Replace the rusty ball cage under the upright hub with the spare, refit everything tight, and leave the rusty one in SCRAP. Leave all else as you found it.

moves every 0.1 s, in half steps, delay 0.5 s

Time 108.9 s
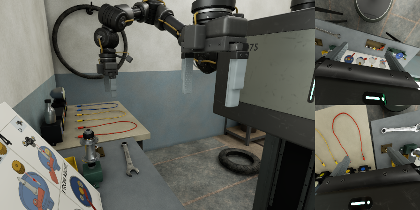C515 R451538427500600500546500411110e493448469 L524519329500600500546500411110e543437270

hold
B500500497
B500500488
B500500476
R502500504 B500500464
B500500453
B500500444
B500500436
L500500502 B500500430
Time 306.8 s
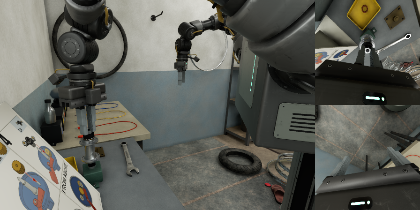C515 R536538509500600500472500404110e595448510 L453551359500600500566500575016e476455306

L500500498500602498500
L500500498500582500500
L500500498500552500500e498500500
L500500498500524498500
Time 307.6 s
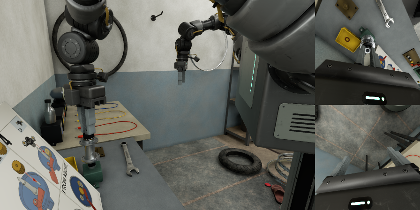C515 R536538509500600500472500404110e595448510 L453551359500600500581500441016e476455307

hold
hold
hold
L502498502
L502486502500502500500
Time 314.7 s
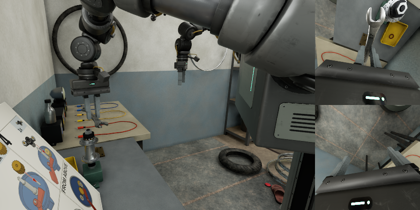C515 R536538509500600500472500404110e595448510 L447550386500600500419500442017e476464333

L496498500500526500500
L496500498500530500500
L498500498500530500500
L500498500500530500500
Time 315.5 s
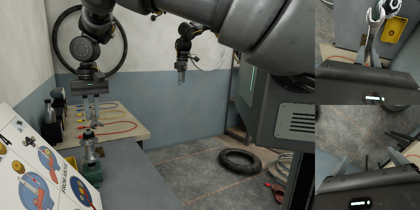C515 R536538509500600500472500404110e595448510 L446550386500600500409500459017e477464334

L504498488
L506500490
L506500490500500500500
L507500486
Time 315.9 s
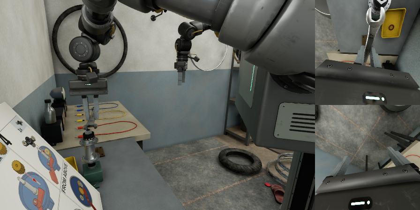C515 R536538509500600500472500404110e595448510 L446550385500600500402500480017e477462332

L509498482
L509498484
L508498488
L506498492
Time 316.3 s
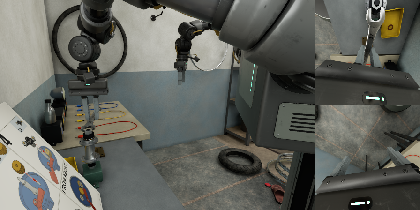C515 R536538509500600500472500404110e595448510 L447550384500600500401500483017e477462330

L506498494
hold
hold
L508498500500506500500e504492500
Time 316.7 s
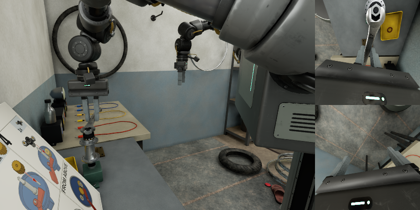C515 R536538509500600500472500404110e595448510 L448550380500600500402500482017e476461327

L514498501500514500500e506488500
L518498501500518500500
L518498501500520498500
L520498501498522500500
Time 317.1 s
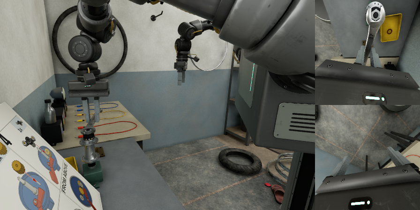C515 R535538509500600500472500404110e595448510 L449550379500600500401500483017e476461325

L522498499500524500500
L522498499500526500500
L522498499498524500500
L522498497498526500500
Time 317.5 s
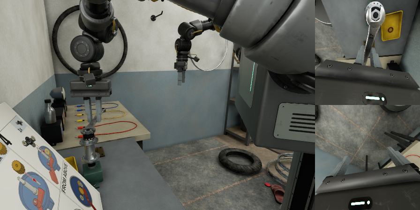C515 R535538509500600500472500404110e595448510 L451550380500600500400500493017e477459325

L522498497498524500500
L518498497498516500500
hold
hold
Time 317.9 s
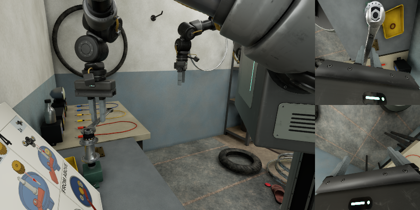C515 R535538509500600500472500404110e595448510 L454550380500600501400500510017e477457324

hold
L512498497498510498500
L514498497498514498500
L516498497
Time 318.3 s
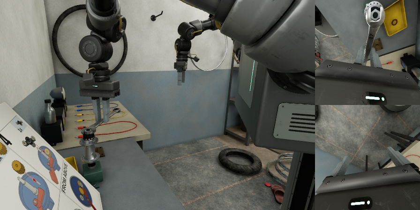C515 R535538509500600500472500404110e595448510 L457550379500600500402499521017e477457324

hold
hold
hold
L508498498498500498500
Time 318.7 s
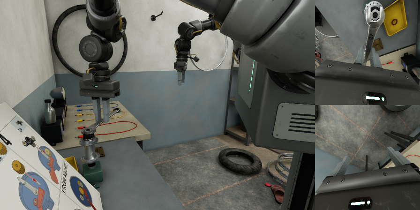C515 R535538509500600500472500404110e595448510 L457550379499600500403499522017e478456324

L502498502498492498500
L501498516
L501498532500494500500
L504502544500492500500
L510506546500488498500e508510544
L526524537500480498500e501518532
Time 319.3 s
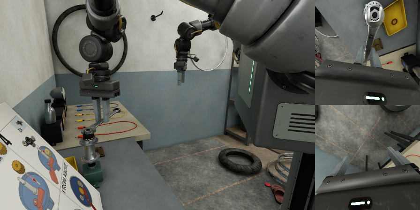C515 R535538509500600500472500404110e595448510 L457550379500600500402500522017e477457324

L543546518500476500500e490530512
L558574496502464500500e478544493
L563590479502454500500e471558483
L557598474500454500500e471568485
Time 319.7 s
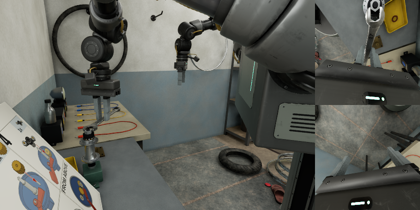C515 R535538509500600500472500404110e595448510 L457551386500600500402500518017e479459332

L547600476500456500500e474576493
L531588485500468500500e482566499
L512564493500482500500
L504542496500492500500
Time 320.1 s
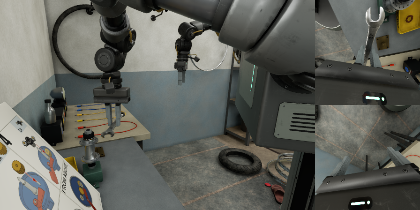C515 R536538509500600500472500404110e595448510 L466562388500600500400500495017e475468332

L502524500
L500510500
L500502500500500500500
hold
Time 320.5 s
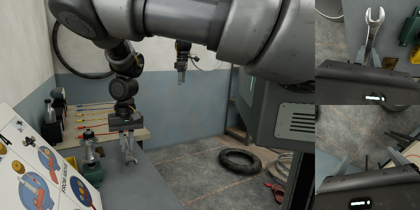C515 R536538509500600500472500404110e595448510 L475582384500600500405500468017e471482332

hold
L500502500500500500521
hold
hold
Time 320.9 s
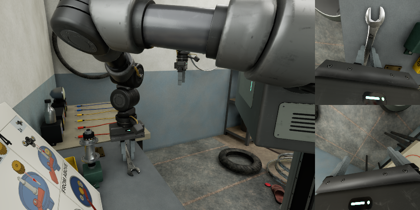C515 R536538509500600500472500404110e595448510 L475587384500600500406500466017e470484332

hold
L500498500
L500484500
L500464498
L504442494
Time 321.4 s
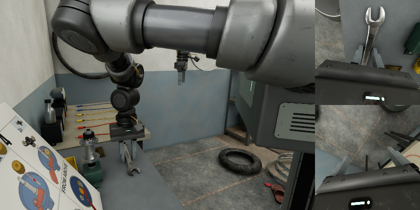C515 R536538509500600500472500404110e595448510 L475587384500600500406500466038e471484333

L512424489500500500540
L523410481500500500540e511430470
L529406471500500500540e516424463
L537406466500500500540e518426457
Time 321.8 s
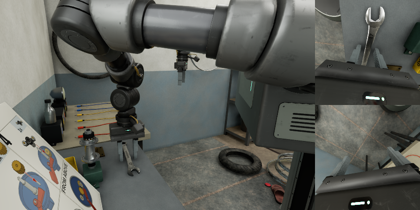C515 R536538509500600500472500404110e595448510 L475585384500600500406500466038e471482332

L542410462500500498540e520432455
L540420464500500498533
L535436467
L527452475
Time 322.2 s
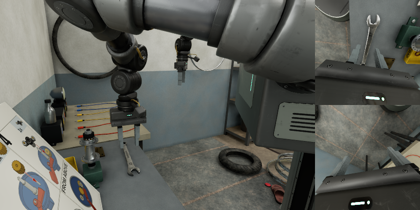C515 R536538509500600500472500404110e595448510 L478568381500600500406500466055e473468325

L517468485498500500500
L508484492
hold
hold
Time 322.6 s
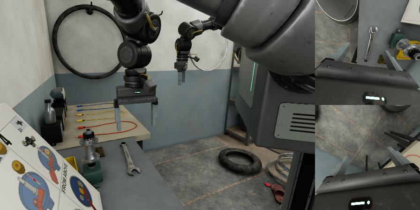C515 R536538509500600500472500404110e595448510 L486550374500600501406500466110e477455316

hold
hold
hold
hold
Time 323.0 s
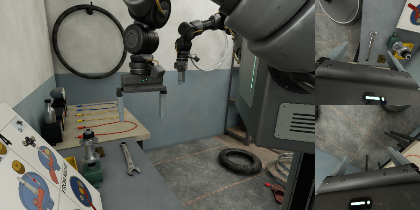C515 R536538509500600500472500404110e595448510 L490544371500600500406500466110e478452314

hold
hold
hold
hold
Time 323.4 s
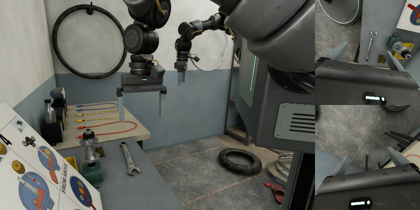C515 R536538509500600500472500404110e595448510 L490544371500600500406500466110e478452314

hold
hold
hold
hold
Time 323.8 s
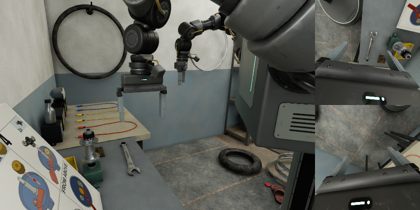C515 R536538509500600500472500404110e595448510 L490544371500600500406500466110e478452314

done
